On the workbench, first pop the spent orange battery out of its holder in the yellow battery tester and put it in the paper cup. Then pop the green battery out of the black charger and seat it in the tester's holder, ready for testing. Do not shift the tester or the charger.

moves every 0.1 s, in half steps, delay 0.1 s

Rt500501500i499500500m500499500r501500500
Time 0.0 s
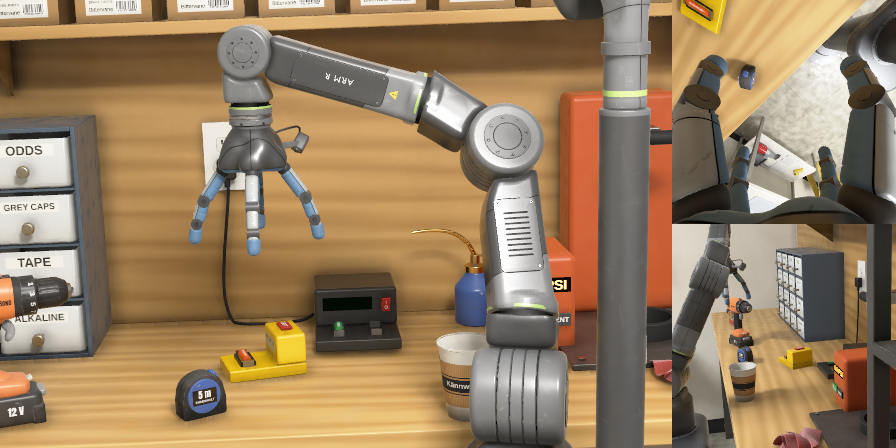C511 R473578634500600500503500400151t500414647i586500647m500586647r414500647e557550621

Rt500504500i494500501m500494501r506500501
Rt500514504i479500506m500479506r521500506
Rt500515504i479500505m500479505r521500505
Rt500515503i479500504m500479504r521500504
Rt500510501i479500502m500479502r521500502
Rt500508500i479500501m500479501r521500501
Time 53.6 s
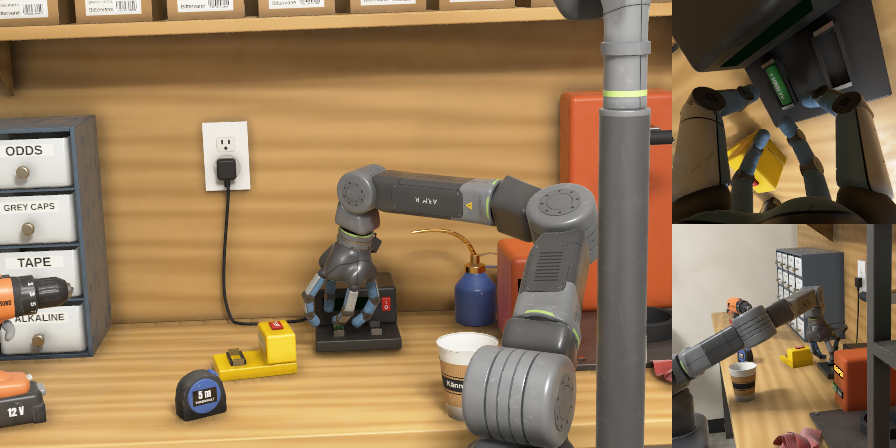C511 R499637721478595522528528408033t500453647i537500647m500501642r462500647e584583650

R500518508
R499514506
R499512504
R499512504500504500500
R499512504500506500500i501500500
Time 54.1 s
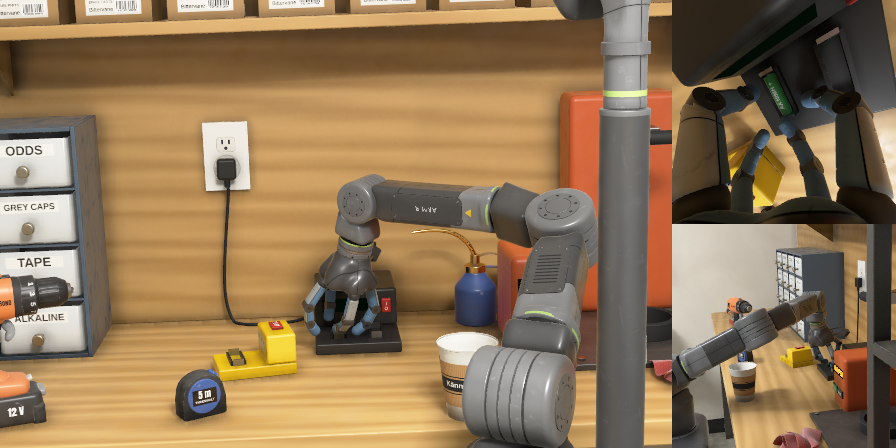C511 R499640723478595522528528408033t500453647i537500646m500501642r462500647e584585651

R499510504498512502500i502500501m500499500
R499508506499516506500i504501501
R501506506499516513500i505502502m501499500
R503506505500512518500i506503502m502499500
R505504503501508524500i507504503
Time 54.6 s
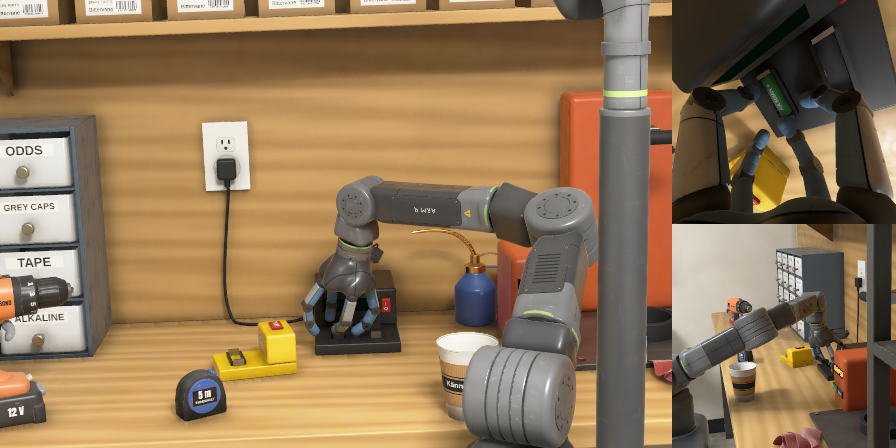C511 R499641724478594524521529406033t500453647i536499646m499501641r462500647e584585651

R505504503502506526500i507505503m503498499
R505502503500506527500m502497498
R505502503500506527500i508506503m502495496
R506502501500506529500m500493494
R506504501502506528500i509506503m499492493
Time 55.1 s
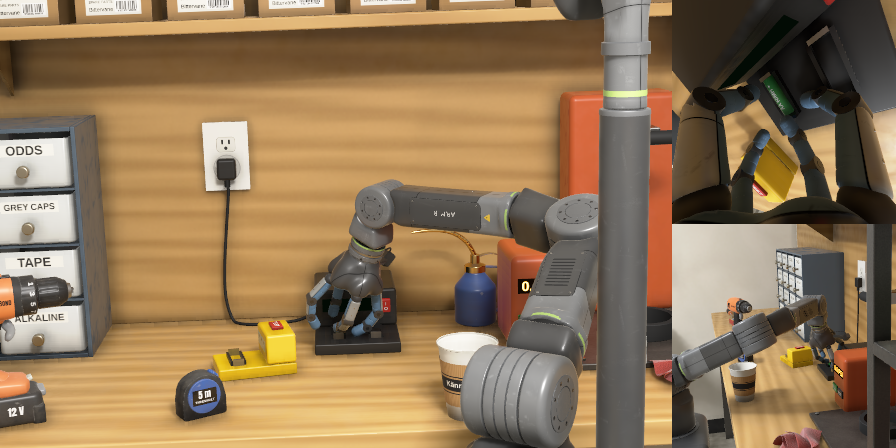C511 R499639724465590527511532406034t500453647i536500646m501503642r462500647e592587649

R506504501502506528500i510506503m498491493
R507504503502506526500i510506502
R505506503500504520500m501493497
Ri510507501m503496501
Ri509507500m506497501
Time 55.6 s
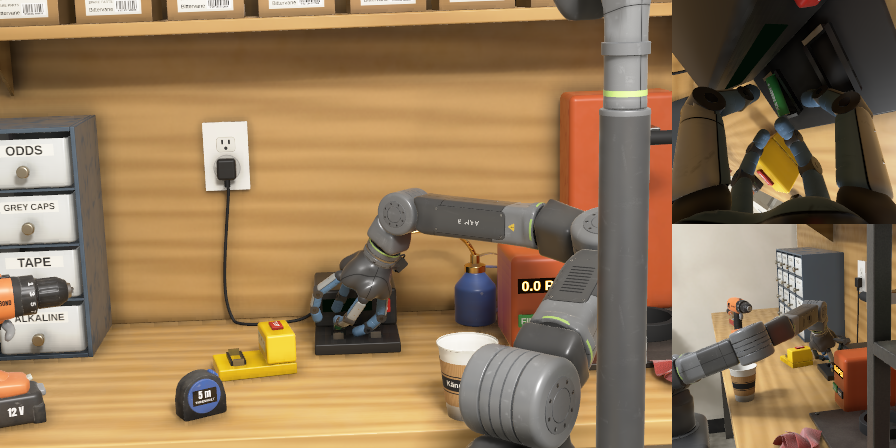C511 R500638724452582530503536407029t500453647i538500647m497498638r462500647e600591646

Ri508507500m509500503
Ri507507500m510501502
Ri505506500m510503501
R502510502i503506500m507502498
R503506493i502505501m503504499
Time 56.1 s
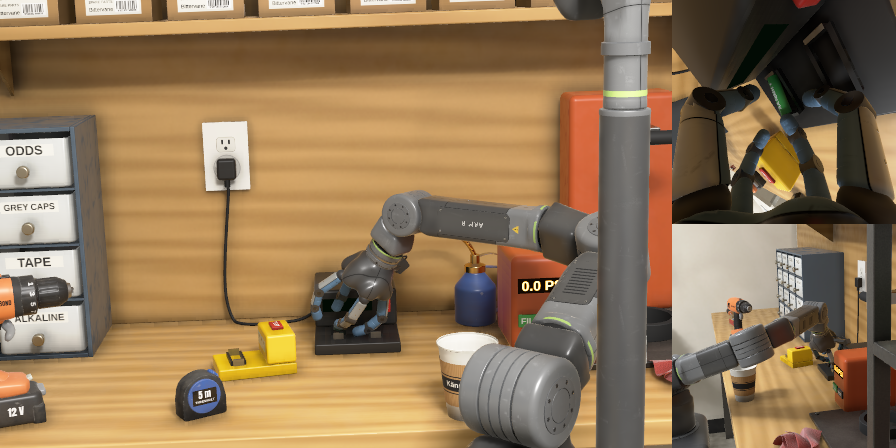C511 R500638724450581530502536407035t500453647i539501646m505503644r462500647e601592646

R501500487498502498500i501505501m496503498
R499494488497506486500i501504502m490498497
R498490492494510475500i501503502m493496498
R498486500494512462500i500501501m497496499
R499484506494514456500i500498499m501497500
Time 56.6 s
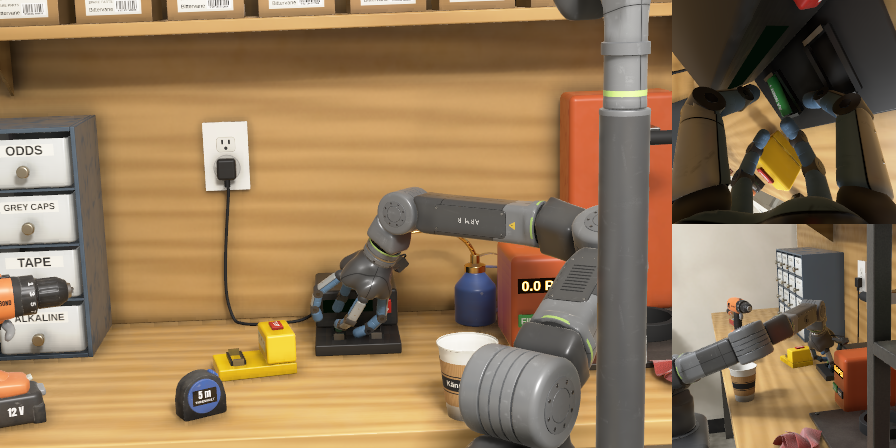C511 R500637723455584530502534406035t500453647i538503648m499504641r462500647e599589646

R496484509496514454500i499496498
R496484509496514454500
R496486509496514454500i500499499
R498486509494514456500
R497488505496510466500
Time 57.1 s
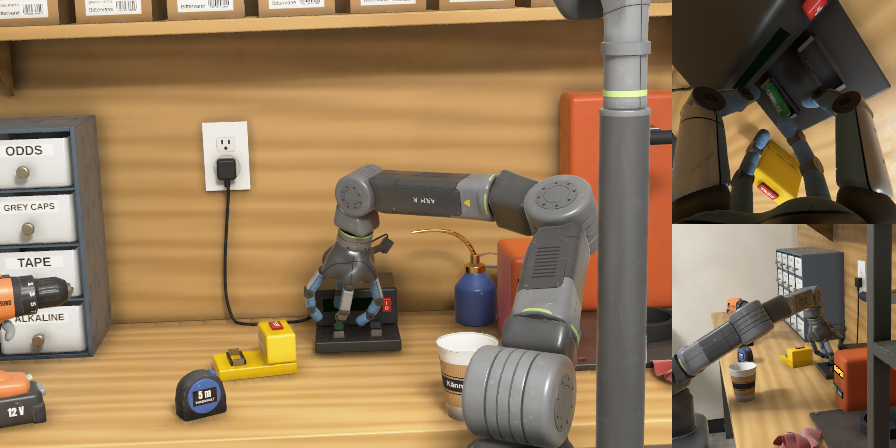C511 R500635724484594529503530405032t500453647i537499646m500501641r462500647e582579649

R499492504
hold
hold
hold
hold
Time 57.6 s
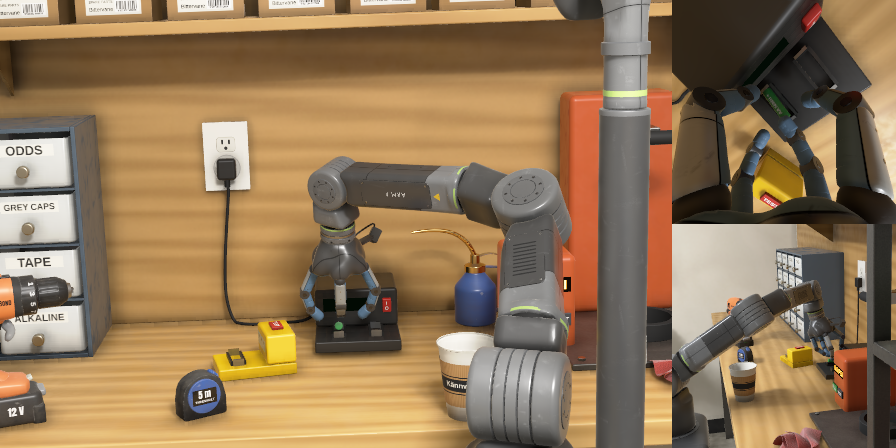C511 R501634725500596528503528404032t500453647i537500646m500501641r462500647e572577650

Rt500511500i490500501m500493493r510500500
Rt500512500m500486489r512500500
Ri490500500m500485487
Rm500486487
Rm500491489
Rm500494491
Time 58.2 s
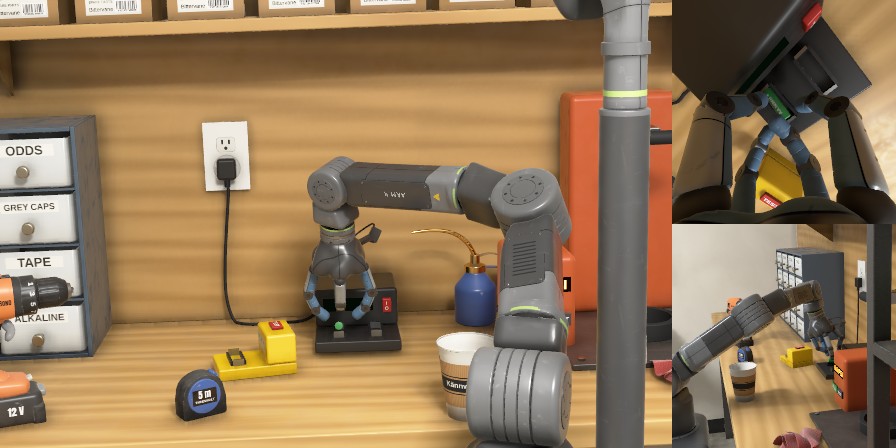C511 R501634725500596528503528404006t500465647i527500647m500486628r473500647e572577650

Rm500497493
Rm500498493
Rm500498494
Rm500499494
Rm500499494
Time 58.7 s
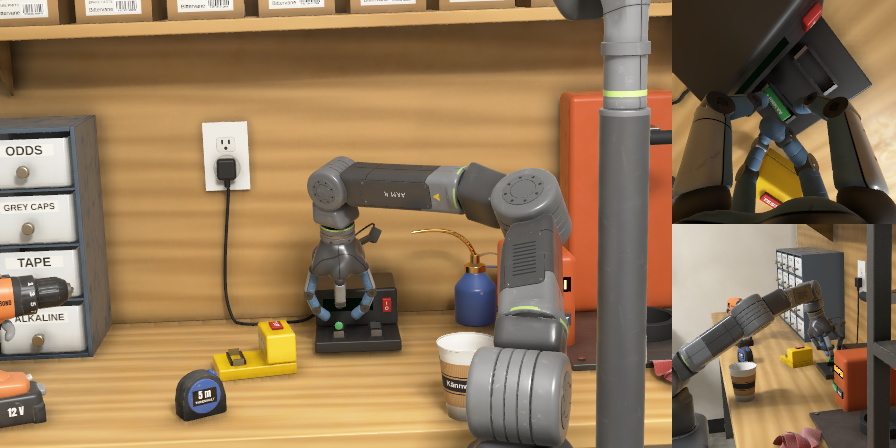C511 R501634725500596528503528404000t500465647i526500647m500479616r474500647e572577650

Rm500499494
Rm500500494
Rm500500494
R500502500m500500494
R497510503m500500494
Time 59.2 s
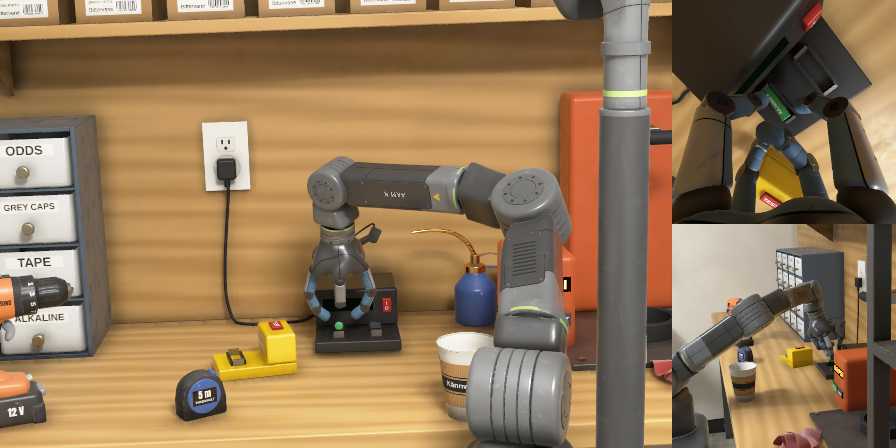C511 R501634725500596528503528404000t500465647i526500647m500478606r474500647e572577650

R493518504498498500500m500500494
R493524504m500501494
R495524503m500501494
R498522502m500501495
R500518502
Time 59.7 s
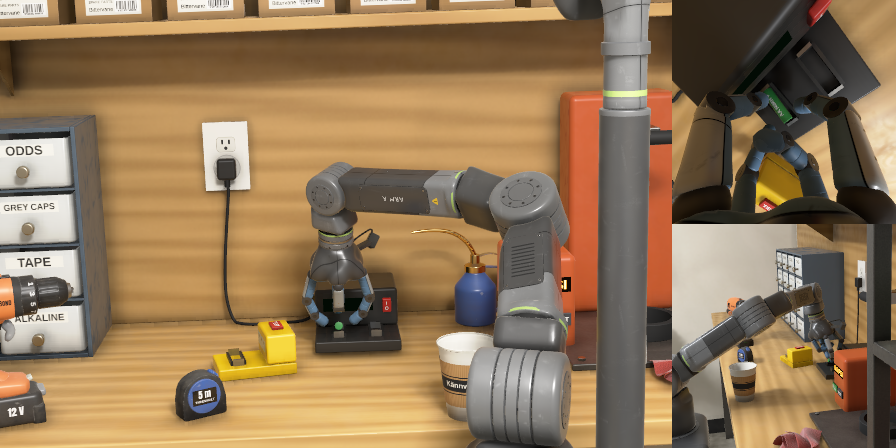C511 R500637726499596527504527404000t500465647i526500647m500479597r474500647e572579651

R500512500
hold
hold
hold
Ri491500501r510500500
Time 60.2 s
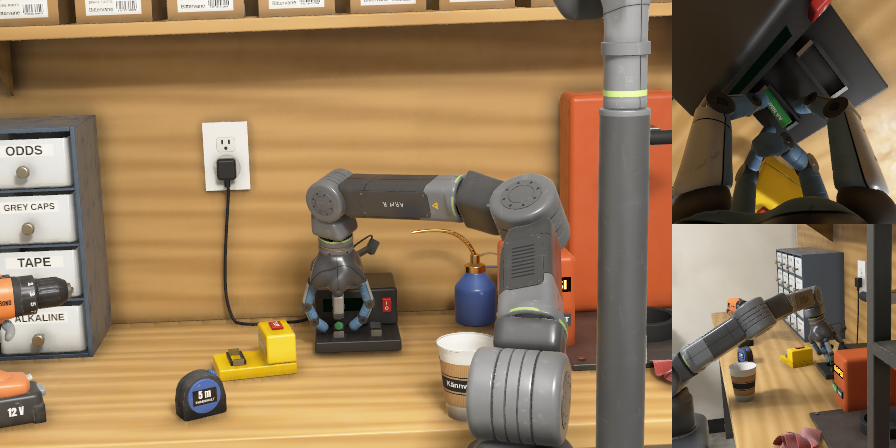C511 R500639726499596527504527404000t500465647i526500647m500479594r474500647e572580652

Rr509500501
Ri491500501r509500501
Ri491500500r509500500
Ri490500499r510500499
hold
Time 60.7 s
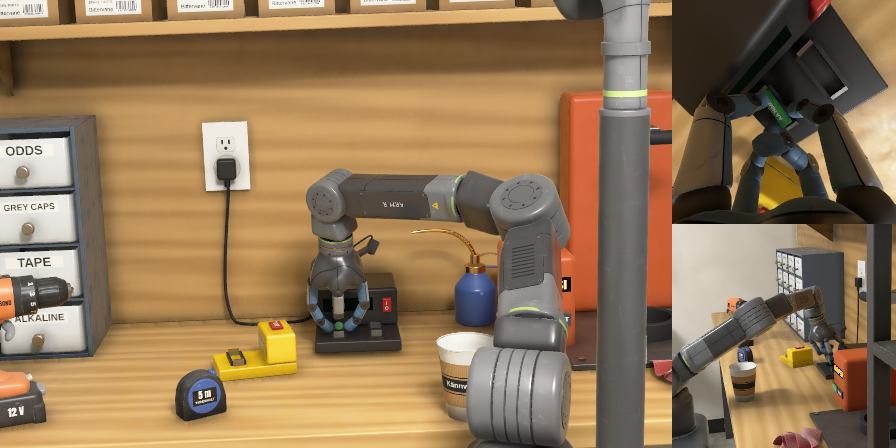C511 R500639726499596527504527404000t500465647i515500648m500479594r485500648e572580652

Ri492500498r508500498
Ri487500495r513500495
Ri485500494r514500494
Rr514500493
hold
Ri486499493
Rr515500493
hold
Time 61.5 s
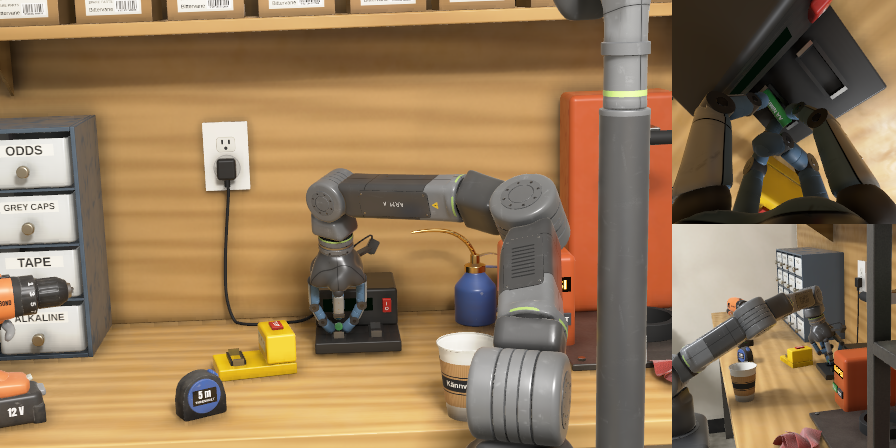C511 R500639726499596527504527404000t500465647i513500650m500479594r486500650e572579652

hold
R500496502
R501490504
R499484504
R499480504
R499478504
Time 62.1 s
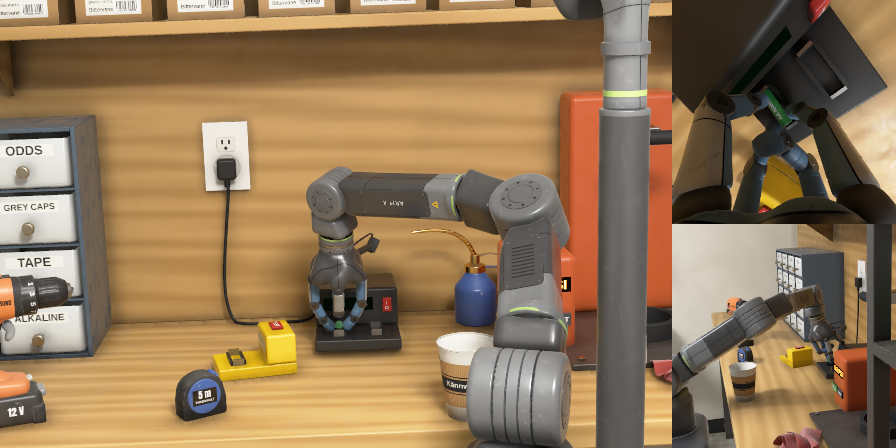C511 R500638726499596527504527404000t500465647i513500650m500479594r486500650e572579652

R499478504
R499478506
R499478506
hold
hold
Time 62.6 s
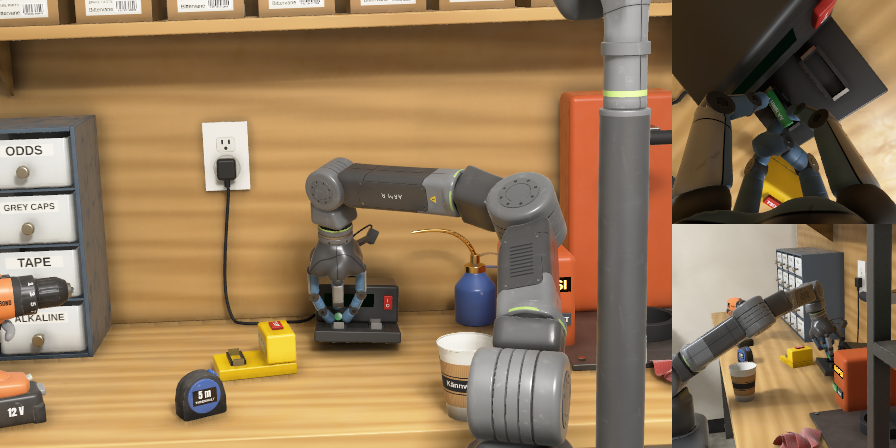C511 R499634727499596527504527404000t500465647i512501649m500479594r487501649e570579652

hold
hold
hold
hold
R500478492
R500452482
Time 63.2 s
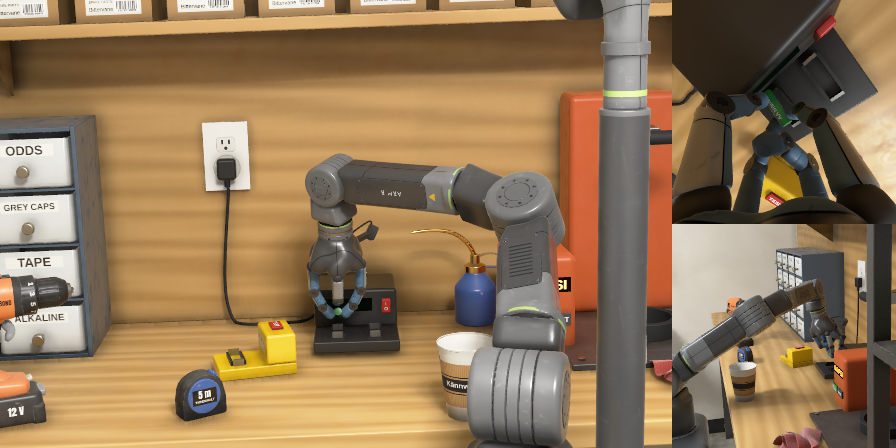C511 R499633727499596527504527404000t500465647i512500649m500479594r488500649e570579652

R495424468
R491410459500496500500e493458471
R482416457499484496500
R479430460498470490500
R474454467495458487500
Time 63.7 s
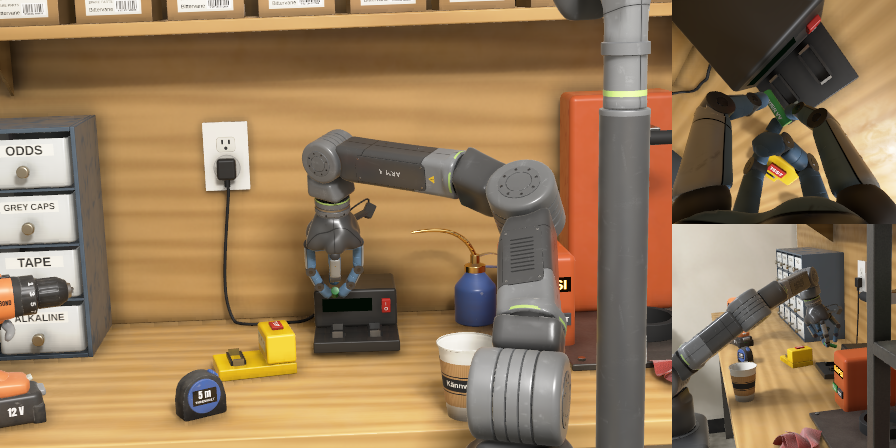C511 R498620722499596527506527404000t500465647i512500649m500479594r488500649e570573648

R476474475495452485500
R475488481495450485500
R478496484496450484500
R477498487496450484500
R478500486496450484500
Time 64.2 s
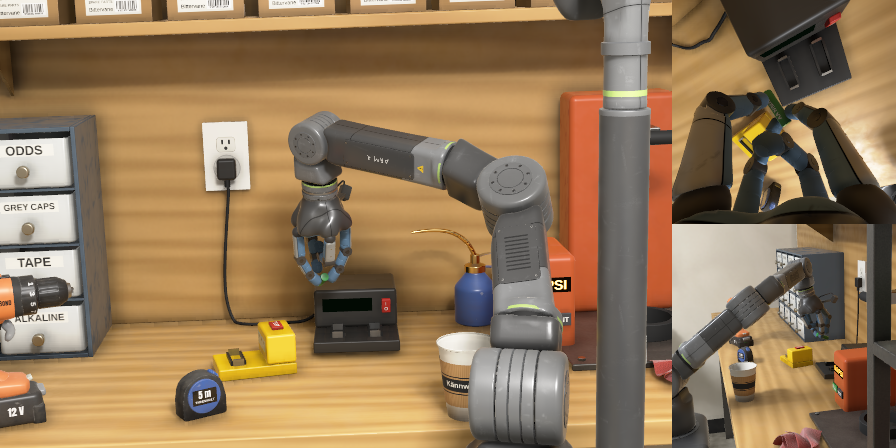C511 R493614716500597524540522411000t500465647i512500649m500479594r488500649e565573648

R478500486495448485500
R478500486495448485500
R478500486495448485500
R477500487495450487500
R479500488495450487500
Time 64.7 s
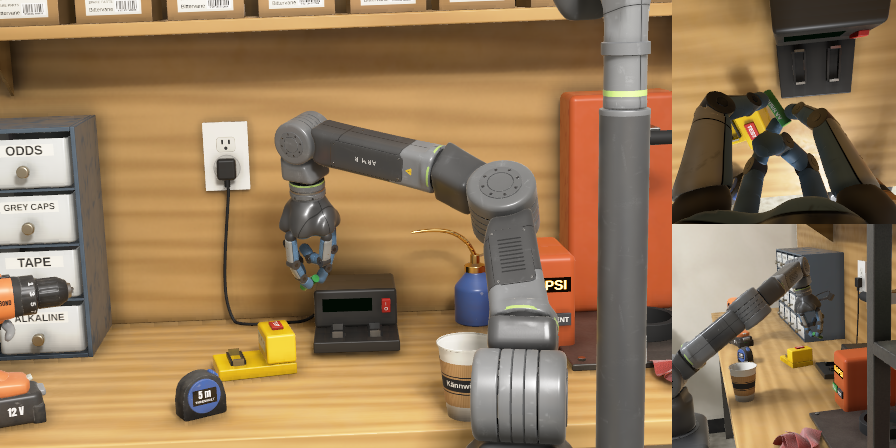C511 R489614714502598522567515427000t500465647i512500649m500479594r488500649e561574650

R479500488493450487500
R479500488493448487500
R479500488493448487500
R479500488495448487500
R478500486495450487500
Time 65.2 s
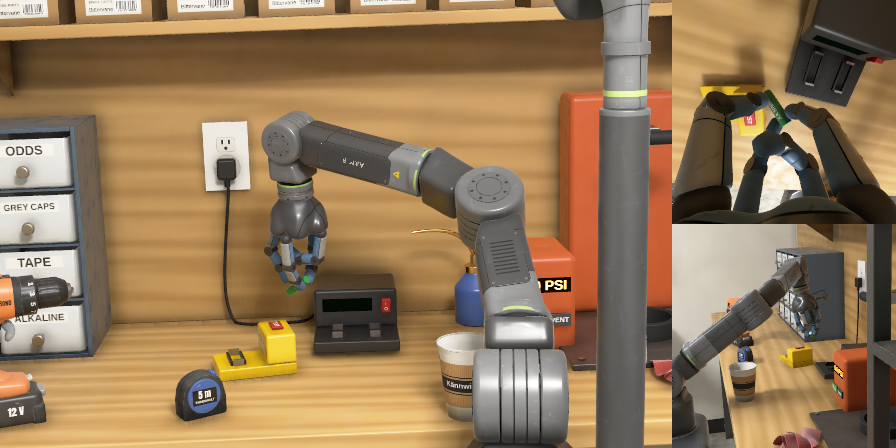C511 R485614711504598519588505453000t500465647i512500649m500479594r488500649e557576651

R478500486493450489500
R478500486493450489500
R478500486492448490500
R479500488493448489500
R479500488492448490500
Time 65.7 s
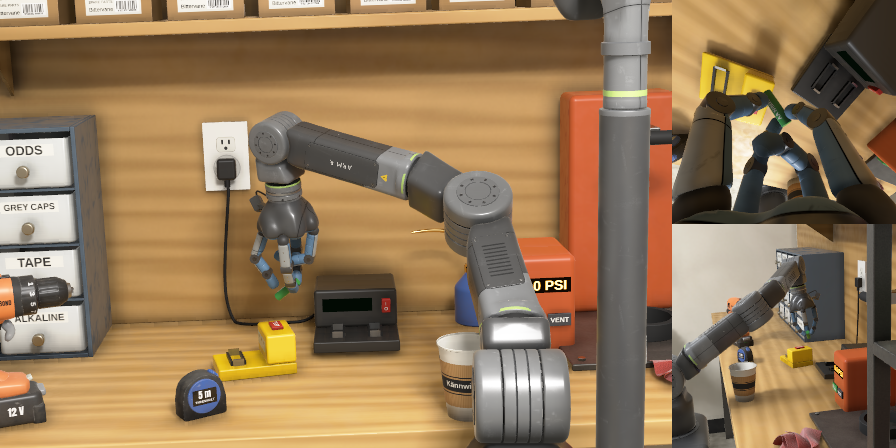C511 R481614709506599516599497486000t500465647i512500649m500479594r488500649e552578652

R481500488492448490500e473502498
R479500488492448490500
R480500486492448490500
R478500486493448489500
R479500488492450492500
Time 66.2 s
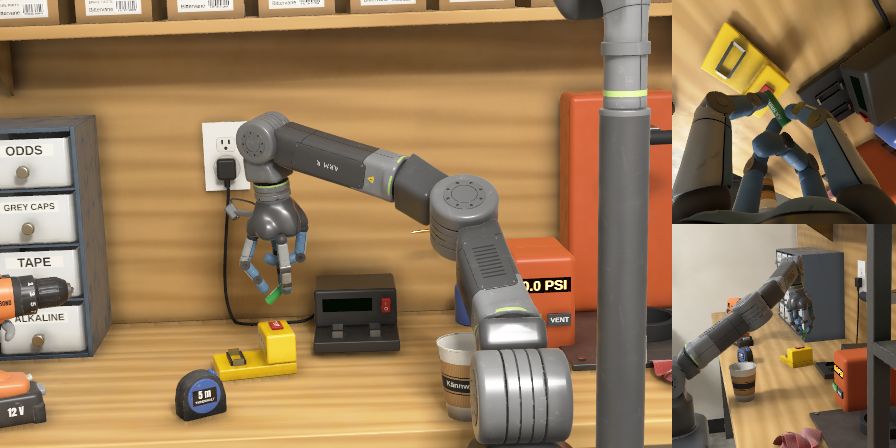C511 R477614706508599513597490521000t500465647i512500649m500479594r488500649e547579652

R478500486492448492500
R479500488490448492500e472500496
R478500486492448492500e473494490
R479500488490448492500e471494490
R479498488490450492500
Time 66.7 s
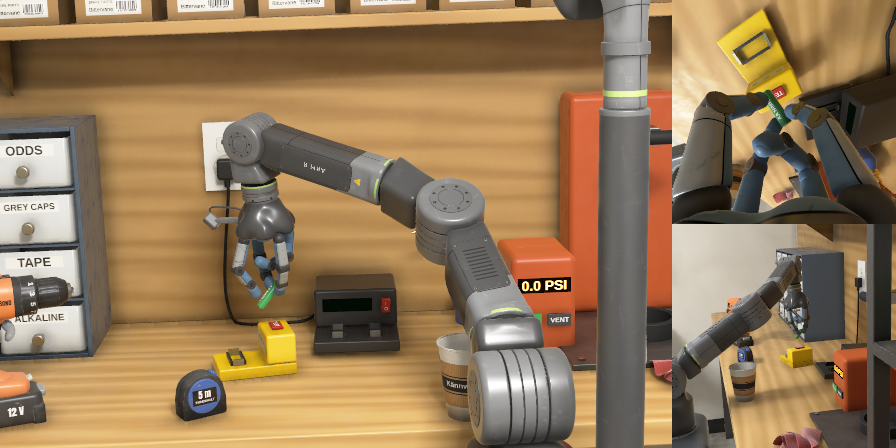C511 R473615704509599510583487554000t500465647i512500649m500479594r488500649e542580652

R479500488490448492500e470500492
R478500486490448492500e471496488
R478500486490448494500
R478500486490448494500
R479500488490450494500
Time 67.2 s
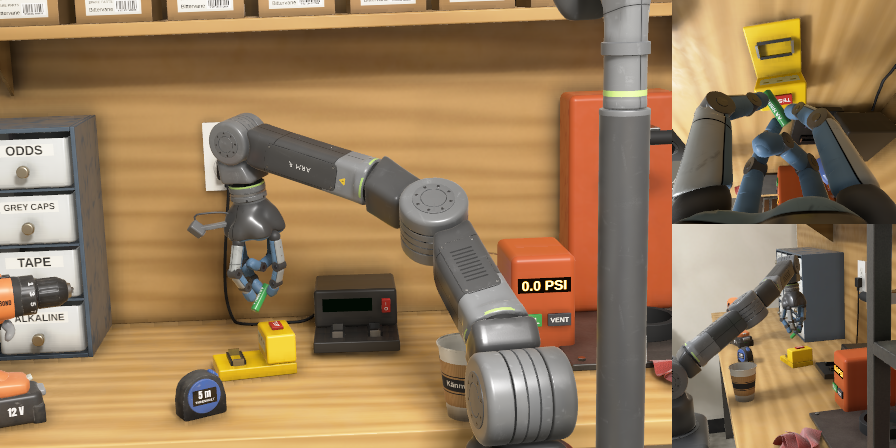C511 R469614701511599508559487580000t500465647i512500649m500479594r488500649e536579650

R478500486488448494500e469502489
R478500486488448494500e468500487
R478500486488448494500e468500487
R479502488488448494500
R477506489489450496500
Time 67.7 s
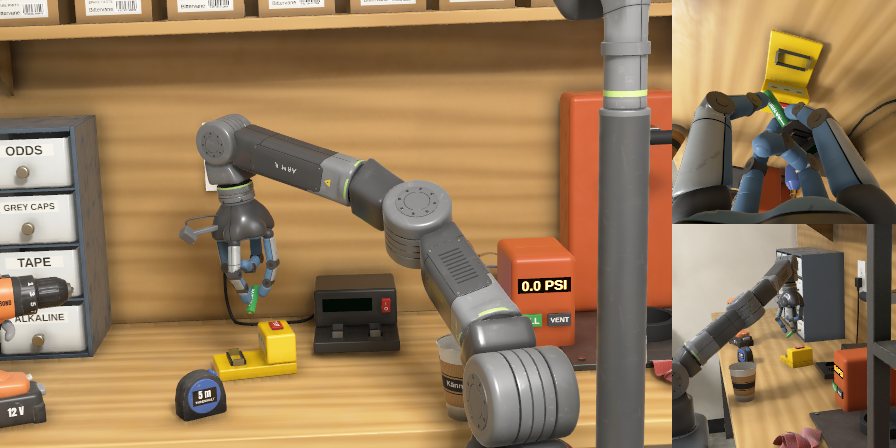C511 R465614699513599505528492596000t500465647i512500649m500479594r488500649e530580648

R474516492489450496500
R471536500491456496500
R469556509493464495500
R469572515495476497500
R474574520
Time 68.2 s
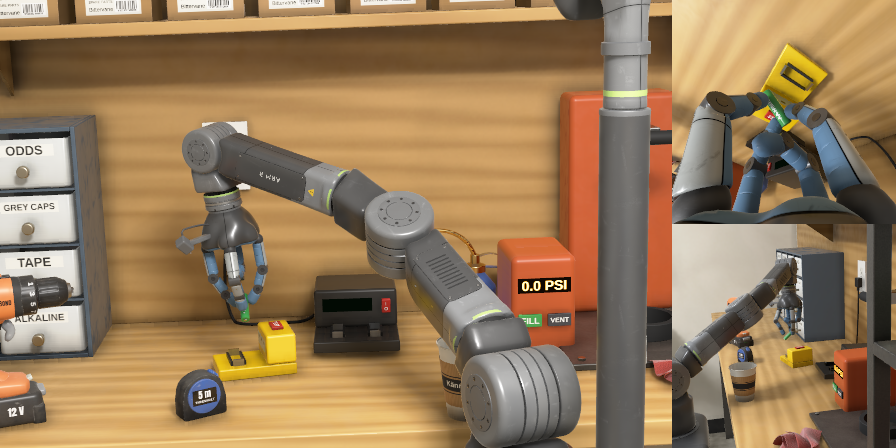C511 R460619698515599502497499600000t500465647i512500649m500479594r488500649e523584647

R480566519
R485552516
R490532510
hold
R498506502
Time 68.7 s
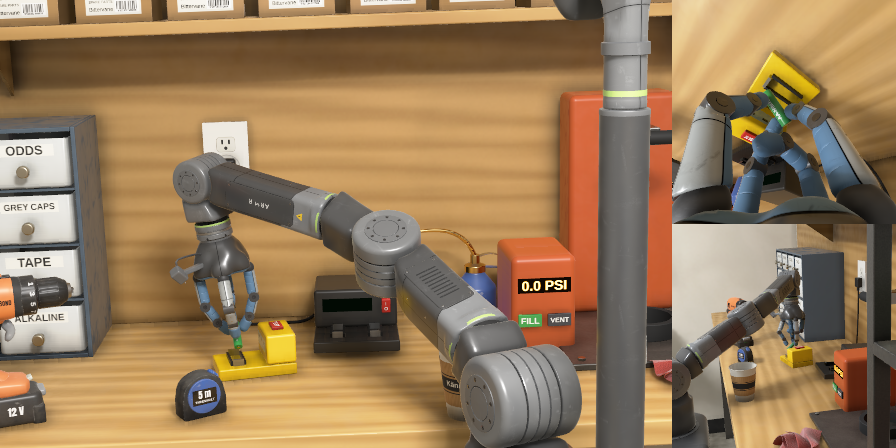C511 R456631701515599502491500600000t500465647i512500649m500479594r488500649e519591649

hold
hold
hold
R498508498500494500500
R495516497500490500500
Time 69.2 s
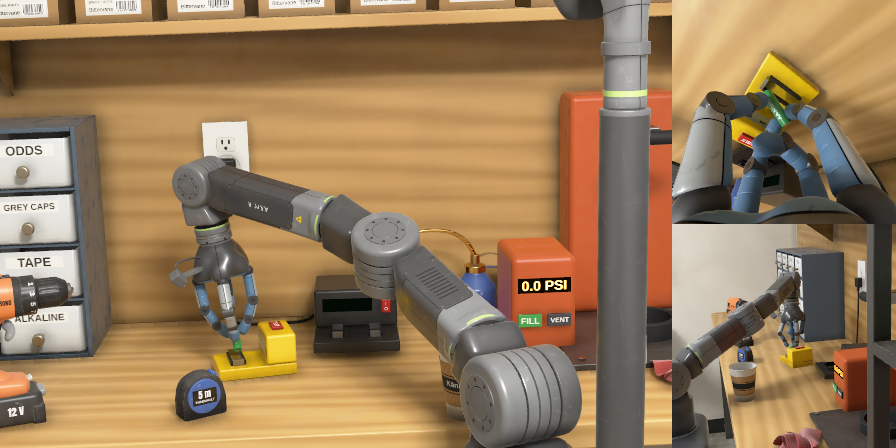C511 R456631701515599502491500600000t500465647i512500649m500479594r488500649e519591649

R493520497
R496520499
R498516500
R500516500498498500500
R500514500
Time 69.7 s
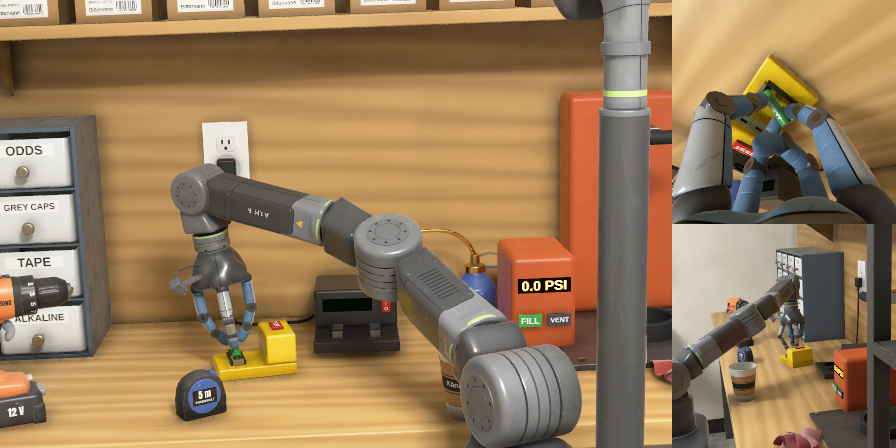C511 R455635701515599502487500599000t500465647i512500649m500479594r488500649e520592650

R500514502500496500500
R500512502500494500500
R499512504500494500500
R498510502500492500500
R498512502
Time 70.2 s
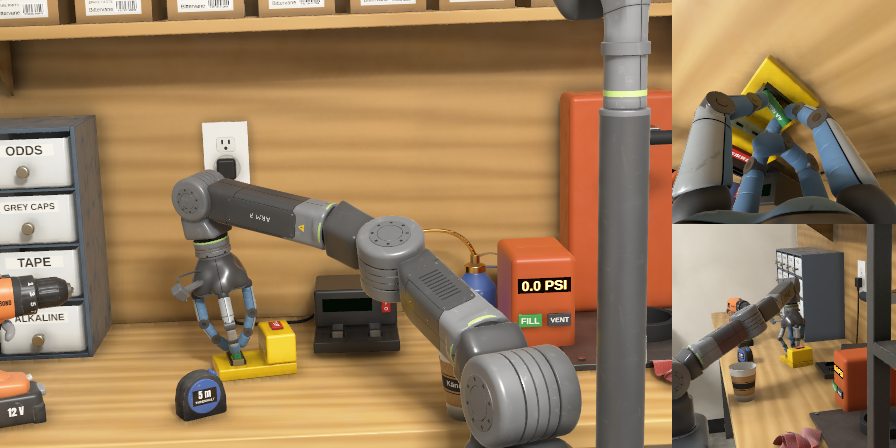C511 R455637701515599502484500599000t500465647i512500649m500479594r488500649e521593651

R498512502500492500500e502496500
R500512502
R500508502500494500500
Rt500502498
Rt500503497
